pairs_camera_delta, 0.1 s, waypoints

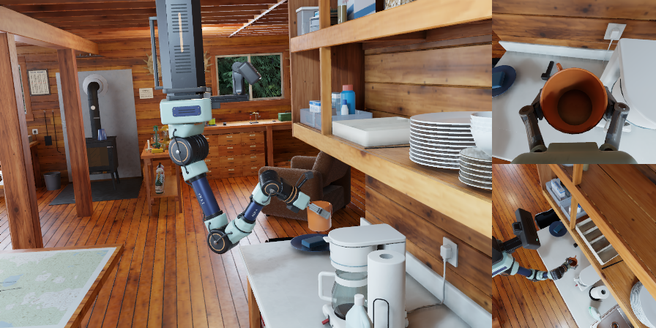R 271 173 1728, 80 46 37, 33 17 -93, 81. Base. Camera 1751, -5 -98 -19

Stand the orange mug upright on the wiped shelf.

position x=+1 y=-19 z=-29 rotation rx=-0.2 ry=-1.9 rz=+0.0 grip=-12 | base forward=+0 left=+0 turn_left=+0.0
